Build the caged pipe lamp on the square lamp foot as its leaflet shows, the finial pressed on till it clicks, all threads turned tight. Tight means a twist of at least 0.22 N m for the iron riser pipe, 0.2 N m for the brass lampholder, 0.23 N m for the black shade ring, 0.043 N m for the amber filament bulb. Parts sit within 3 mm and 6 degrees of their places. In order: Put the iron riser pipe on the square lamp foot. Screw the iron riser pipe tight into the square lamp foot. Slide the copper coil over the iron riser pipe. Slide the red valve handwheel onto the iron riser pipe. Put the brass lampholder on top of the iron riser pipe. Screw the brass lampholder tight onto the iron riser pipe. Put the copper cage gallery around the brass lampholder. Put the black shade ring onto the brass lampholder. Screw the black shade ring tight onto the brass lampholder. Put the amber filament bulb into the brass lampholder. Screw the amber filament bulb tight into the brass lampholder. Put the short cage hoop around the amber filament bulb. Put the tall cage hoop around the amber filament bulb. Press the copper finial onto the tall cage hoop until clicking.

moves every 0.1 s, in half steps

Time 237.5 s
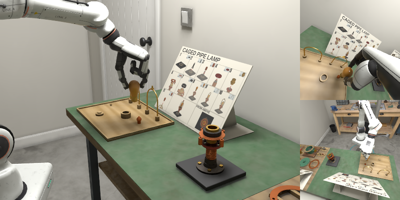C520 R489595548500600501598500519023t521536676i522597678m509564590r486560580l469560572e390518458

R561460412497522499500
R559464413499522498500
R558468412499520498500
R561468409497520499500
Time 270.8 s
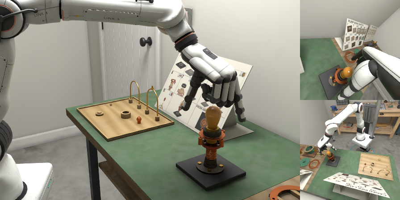C520 R547590463499600501588502452099t522484675i522648676m509562606r486556594l470555584e414522459

R497458499
R491442511502498499500t500505502i500495502
R481444535502492499500t500511502i500489502
R472458555503486498500t500512501
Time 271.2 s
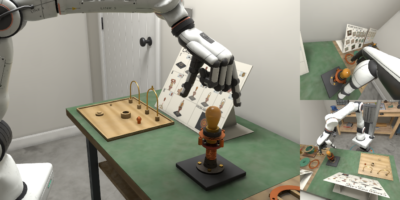C520 R546580466499600502589502454092t522488676i522642678m509562606r486557594l470555584e412522459

R466474567505484497500t500512500i500490500
R463488569505484497500i500489500
R464494571506482498500i500489500
R465500573509482499500t499502498i499489500
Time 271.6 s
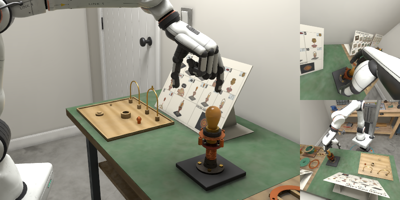C520 R538576484501600505594500467072t522501677i522626678m509562606r486556594l470555584e404520459

R465504573509482499500t499508500i499489500
R463504574508482497500t500513500i500489500
R463506574508484497500t500512500i500489494
R463508574507484500500t500511500i500489486
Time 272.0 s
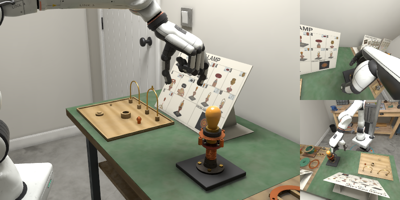C520 R530578501502599510598500479051t521514676i521610675m509562606r486556594l470555584e399519459

R465508570507482500500t500509497i502488479
R465508570509482499500t500510490i502490485
R465512573510482500500t501511483i502490493
R465512573508482502500i502490499
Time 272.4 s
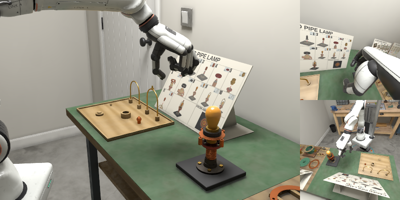C520 R523580518501599515600500493029t522528663i524596657m509562606r486556594l470555584e396519459

R467512571507484500500t501505489i501488500
R467510571509484499500t502508494i501494500
R467512571510482500500t502510496i501495500
R467512571508482502500t501509498
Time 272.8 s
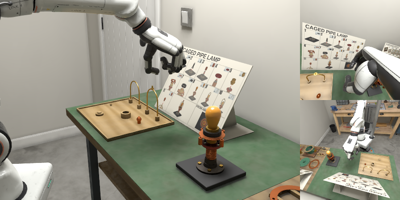C520 R516583534499598520600500506015t524538655i525587657m509562605r486556594l470555584e395519460

R467512569508484502500t500507499
R465512573510482500500t500508500
R467514571508482502500t500499500i500498499m500500499r500501500
R468514570508484502500t500500499i500496498m500500496r500501497l501501498
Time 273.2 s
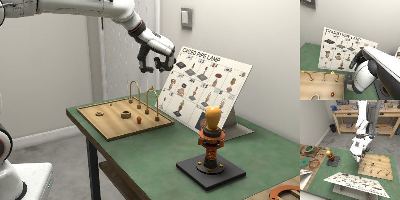C520 R509586551495597524598500519009t524543655i526585657m509562605r486557593l470555584e396519462

R467516571508484502500t500502500i499500500m499500500r499500500l501500500
R467514569508482502500t501502500i500499500m500500501
R467516571508482502500t501504499i500498499m500500499r500500499l500500499
R468516570508484502500t500501500i500501500m500500501r500500501l500500501
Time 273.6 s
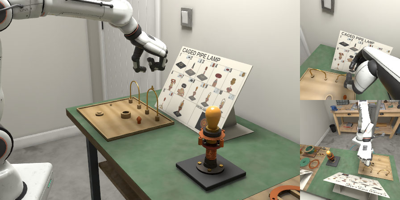C520 R501590567491596527595500531005t525546654i526583656m509561603r486557592l470556583e399520465

R468516570508484502500t500503500
R469518572509482503500
R468522570509482503500
R470526569508484502500
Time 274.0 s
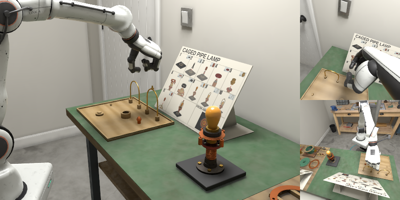C520 R494594583485594530590500544004t525548654i525586656m509561605r486557594l470556585e403521471

R470530566507484503500
R477534552507488503500
R488538528
R496532508504498502500
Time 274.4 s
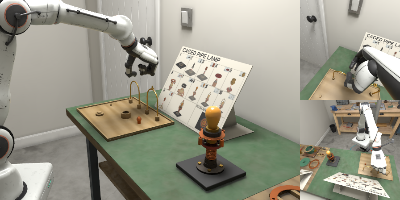C520 R490602593482593531587500550004t525548654i525586656m509561605r486557594l470556585e407523476

R498516501
R500506500
hold
hold
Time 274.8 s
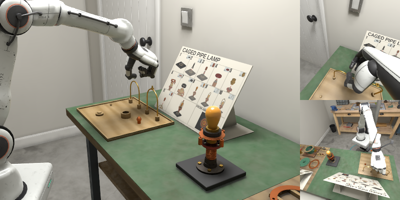C520 R490604593481593532586500550004t525548654i525586656m509561605r486557594l470556585e407523477

hold
hold
hold
R499498496
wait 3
R496510501
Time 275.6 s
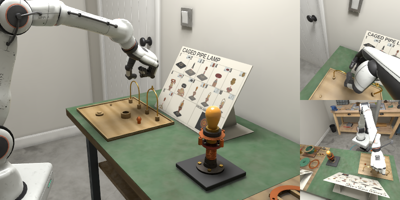C520 R490604593481593532586500550004t525548654i525586656m509561605r486557594l470556585e407523477

R491522504
R489528505
R492526506
R495522506
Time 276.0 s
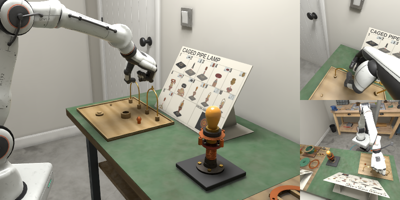C520 R489610595481593532586500550004t525548654i525586656m509561605r486557594l470556585e408524478

R496514505
R497506499
hold
hold
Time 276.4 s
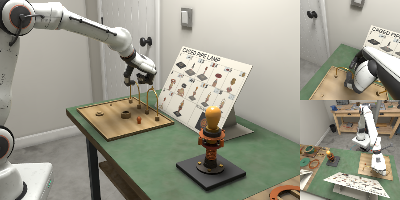C520 R488612595481593532586500550004t525548654i525586656m509561605r486557594l470556585e408524479

hold
Rt500502500i500497500
Rt499504500i500495500
hold
Rt500504500i501495500
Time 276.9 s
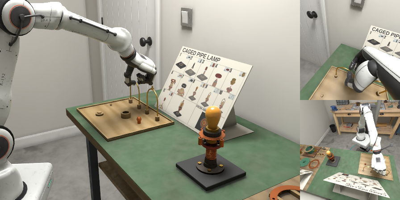C520 R488612595481593532586500550000t524552654i526582657m509561605r486557594l470556585e408524479

Rt500503500i500495500
Rt500503500i500495500
Rt500503500i500495500
Rt500504500
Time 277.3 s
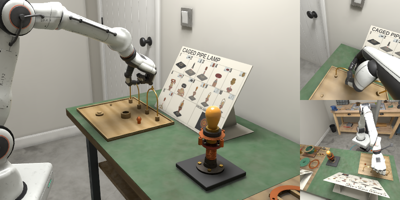C520 R488612595481593532586500550000t524555655i526577657m509561605r486557594l470556585e408524479

Rt500504500
Rt500501499i500498498
Rt501504497i501494496m500501498r500501497l500500497
Rt501507495i502490494m500500495r500500496l501500496
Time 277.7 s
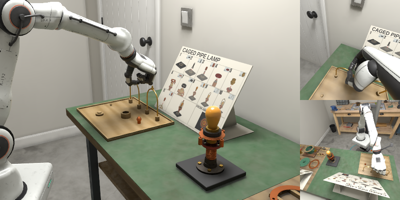C520 R488612595481593532586500550000t524556654i526576656m509562603r486557592l470556583e408524479

Rt502510495i502490495r500500496l501501496
R499496498i502490495m500500495r500500496l501501496
R499488498m500500496r500500496l501501496
R499482498m500500496r500501496
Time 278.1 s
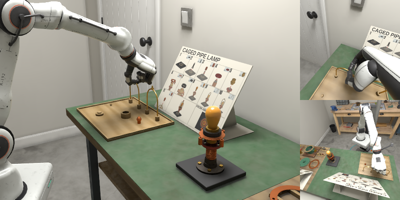C520 R488611595481593532586500550000t525556655i527575657m509562597r486557587l470557578e408524479

R499476498m500500496r500501496l500501497
R499476498m500500496r500501496l500501497
R499476498m500500496r500501496l500501497
R499474496m500501496r500501496l500501497
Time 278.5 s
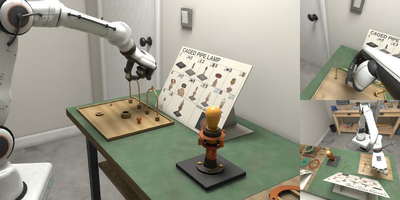C520 R488606595481593532586500550000t525556654i527575657m509562592r486558582l470558574e407524478

R500462490500502500500
R504448481500504500500m500502498r499502498l500501498
R509436457500510500500
R516432435500516500500
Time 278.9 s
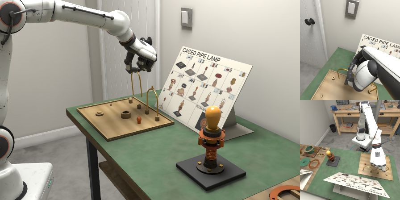C520 R490597591483593533589500547000t525556654i527574657m509564590r486560580l469559572e404522474

R519438419498522501500m500500499r500502499
R524444411496524501500
R525452405496524501500
R527458401498526501500
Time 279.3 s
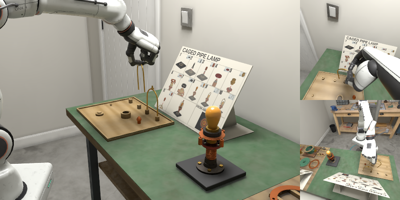C520 R496583570489593536596500528000t525556654i527574657m509564589r486561579l469559572e397519464

R529464400498528501500
R530466402496528501500
R531468404496528501500
R532470402496528501500
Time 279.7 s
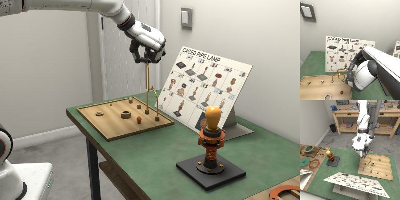C520 R503576549496593537600501507000t525556654i527574657m509564589r486561579l469559572e389518456

R535470403496530501500
R537472402497532499500
R540474402497532499500
R539476405497532499500
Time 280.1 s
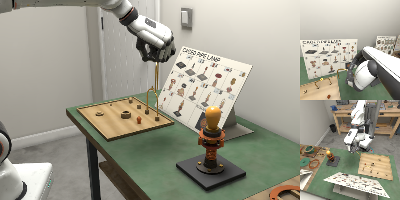C520 R510571531504593537599501487000t525556654i527574657m509564589r486561579l469559572e385518453

R541476404497534499500
R540476407499534498500
R542476406499534498500
R542476406496534498500
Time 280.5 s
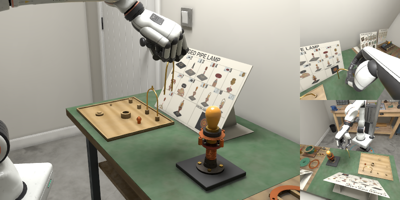C520 R521565507515593535591501459000t525556654i527574657m509564589r486561579l469559572e384518453

R543478407496534498500
R541480408496536498500
R545480406497536499500
R544480409497536499500
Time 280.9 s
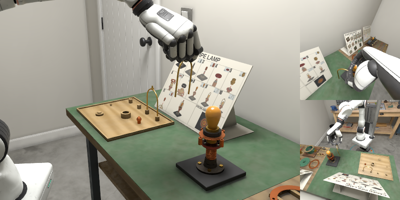C520 R529561490523593530580500440000t525556654i527574657m509564589r486561579l469559572e387518455

R546480405498536497500
R545482406498536497500
R542484413496534498500
R539490422496530498500
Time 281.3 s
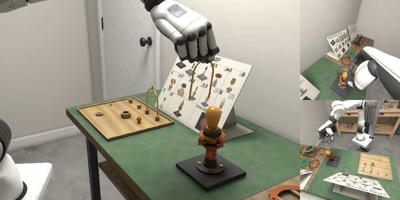C520 R540557467531592522560499420000t525556654i527574657m509564589r486561579l469559572e395518456

R528500445496522498500
R516508467497514499500
R507508485
R503504493t501510494i501492495
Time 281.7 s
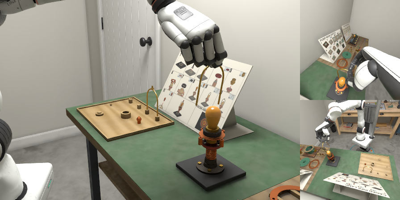C520 R543558461533593518553498415000t525556654i527574657m509564589r486561579l469559572e399519457

R501500497499502498500
hold
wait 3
R497498499
hold
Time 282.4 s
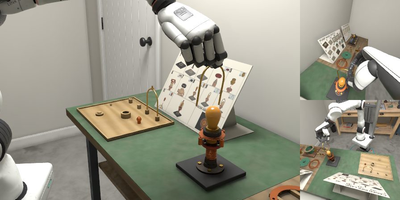C520 R543558461534592517552497415000t524556654i526575657m509564589r486561579l469559572e399519457

R497498499
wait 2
R497500499502500496500
R496500498505502494500
R496502498508502490500
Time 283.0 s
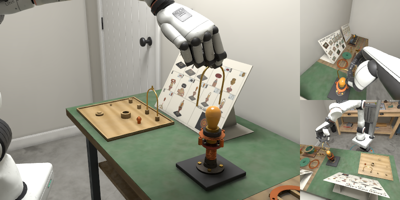C520 R543558461536591519551497414000t524556654i526575657m509564589r486561579l469559572e398519457

R498504497510502486500
R498508497510502486500
R498512497508504487500
R498524497505502489500
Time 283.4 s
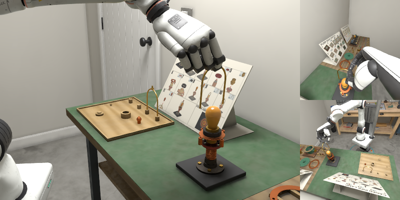C520 R544560461544587524550498414000t524556654i526575657m509564589r486561579l469559572e392518456

R497538499504500495500
R497546499
R499546498
R498546497
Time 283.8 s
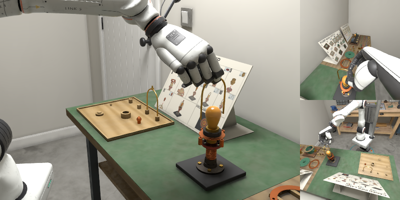C520 R544568461547584526550499413000t524556654i526575657m509564589r486561579l469559572e391518455

R498546497
R499536498499502498500
R497526499
R497512499
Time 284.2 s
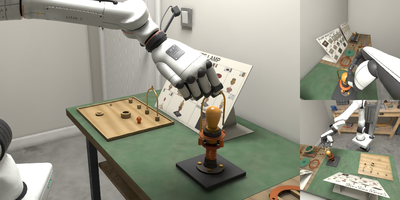C520 R544577461548584525549498413000t524556654i526575657m509564589r486561579l469559572e391518455

hold
hold
hold
R499502498
R499506498
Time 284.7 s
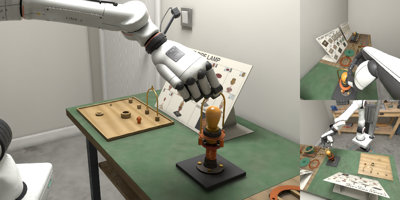C520 R544578461548584525549498413000t524556654i526575657m509564589r486561579l469559572e391518455

R499510498503500501500
R499510498
R499508498
R500506500
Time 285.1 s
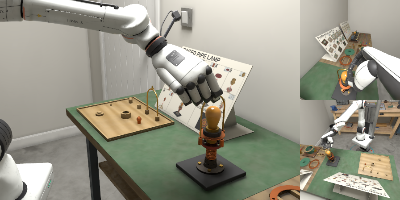C520 R544581461547584526549499413000t524556654i526575657m509564589r486561579l469559572e391518455

R500504500t502510494i502492496
R497504499
R497504499
R499504498
